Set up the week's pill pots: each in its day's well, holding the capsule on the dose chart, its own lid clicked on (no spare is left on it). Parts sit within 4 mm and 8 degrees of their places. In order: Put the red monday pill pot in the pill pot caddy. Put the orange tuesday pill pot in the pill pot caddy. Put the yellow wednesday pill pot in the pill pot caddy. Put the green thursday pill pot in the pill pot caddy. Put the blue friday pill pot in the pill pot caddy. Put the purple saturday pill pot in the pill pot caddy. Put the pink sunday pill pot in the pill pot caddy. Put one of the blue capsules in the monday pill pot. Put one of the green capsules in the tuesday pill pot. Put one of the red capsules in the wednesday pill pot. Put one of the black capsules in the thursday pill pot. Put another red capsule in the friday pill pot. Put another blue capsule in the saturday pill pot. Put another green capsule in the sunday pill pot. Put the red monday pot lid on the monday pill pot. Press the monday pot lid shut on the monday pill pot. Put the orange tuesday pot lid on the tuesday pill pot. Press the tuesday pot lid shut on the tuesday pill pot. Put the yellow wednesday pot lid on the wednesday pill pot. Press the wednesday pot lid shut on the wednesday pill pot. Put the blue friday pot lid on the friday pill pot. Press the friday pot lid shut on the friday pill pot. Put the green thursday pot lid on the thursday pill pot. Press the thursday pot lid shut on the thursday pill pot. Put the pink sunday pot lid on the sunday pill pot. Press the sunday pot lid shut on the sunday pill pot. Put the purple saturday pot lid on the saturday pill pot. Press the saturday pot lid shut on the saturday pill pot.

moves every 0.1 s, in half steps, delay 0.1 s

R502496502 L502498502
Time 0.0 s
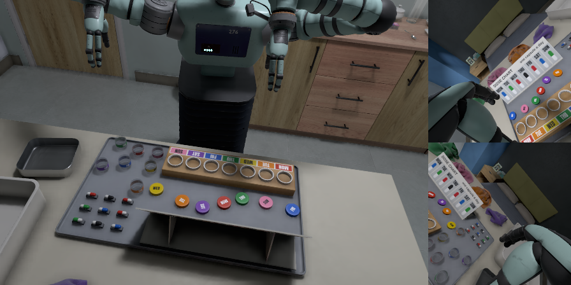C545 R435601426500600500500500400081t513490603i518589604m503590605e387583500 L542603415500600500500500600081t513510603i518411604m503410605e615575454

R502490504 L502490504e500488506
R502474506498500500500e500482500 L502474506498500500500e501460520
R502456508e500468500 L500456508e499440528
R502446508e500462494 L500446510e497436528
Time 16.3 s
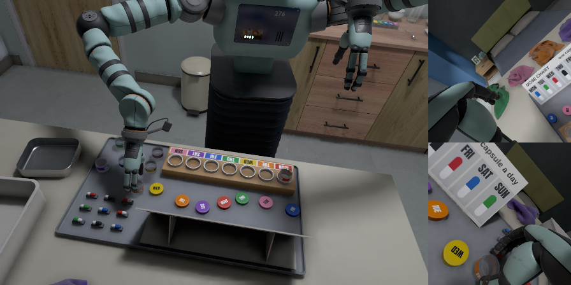C545 R459669378500600500486500401042t513512605i518567605m503567605e422600459 L575583391500600500500500600081t513510603i518411604m503410605e645546441

R502518502t500504500m500495500
R502510502t500505500i500495500m500495500
R502502502t500504500i500495500m500495500
Rt500504500i500495500m500494500
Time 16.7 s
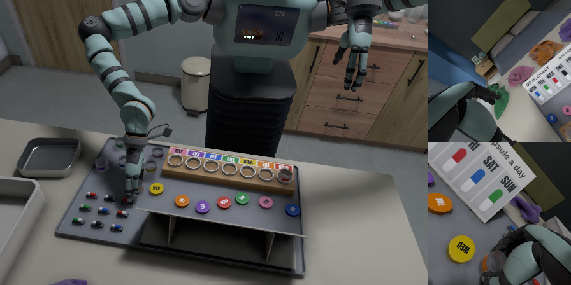C545 R459673377500600500486500401032t513517605i518561605m503562606e422603458 L575583391500600500500500600081t513510603i518411604m503410605e645546441

Rt500501500i500499500m500499500
Rt500508498i499496499m500498499
R500498502t501514496i499493498m501496498
Rt501517496i499491498m501494498
Ri500491498
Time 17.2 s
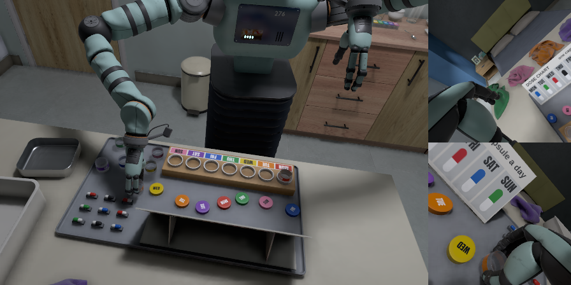C545 R459673378500600500486500401029t513519604i518559605m503561605e422603458 L575583391500600500500500600081t513510603i518411604m503410605e645546441

Ri500490498m500493498
R502494502
R502478502
R508458504
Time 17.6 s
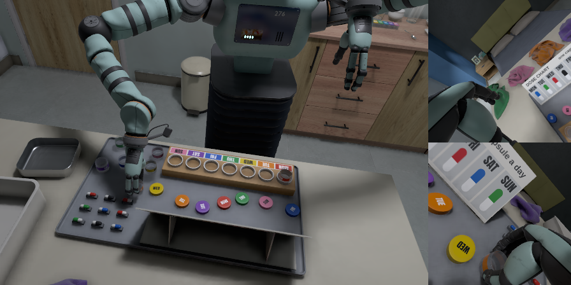C545 R459673378500600500486500401027t513520604i518558605m503561605e422603458 L575583391500600500500500600081t513510603i518411604m503410605e645546441

R528444505t500511498i499494499m500495499
R550438509
R576450512
R594468513e527508455
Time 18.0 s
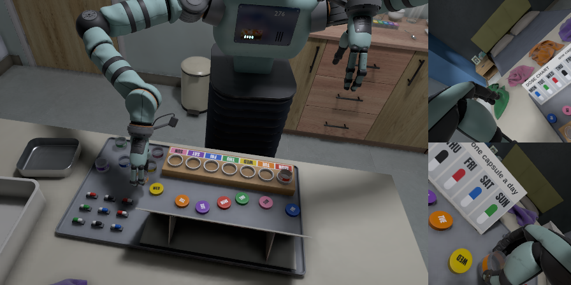C545 R465662378500600499486499401028t513519604i518559605m503561605e422598457 L575583391500600500500500600081t513510603i518411604m503410605e645546441

R602482515t501512497i500493498e537518447
R604492515t501514497i500492498m501494498e545528445
R604496515t501515496i499491498e553530445
R604496515t501516496m501493498
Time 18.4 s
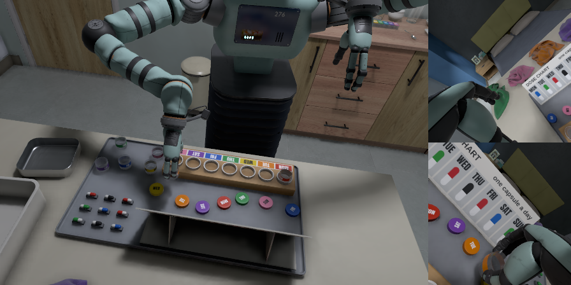C545 R487658381500600500485500401028t513519604i518558605m503561605e429602447 L575583390500600500500500600081t513510603i518411604m503410605e645546441

R605496517
R605498517i500491497
R604498515
R604496515
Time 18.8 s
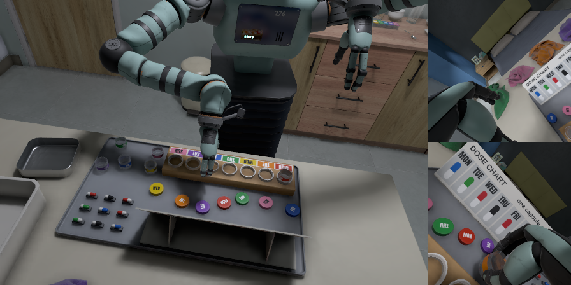C545 R510658384500600500485500401027t513519604i518558605m503561605e444609435 L575583391500600500500500600081t513510603i518411604m503410605e645545441

R603496517
R603498517e591510461
R600500515e593506467
R594502515
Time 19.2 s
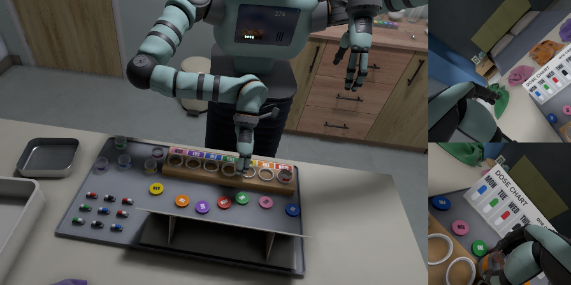C545 R534658387500600500485500401027t513519604i518558605m504561605e464612425 L575583391500600500500500600081t513510603i518411604m503410605e645546441

R572506512
R546510509
R520506505
hold
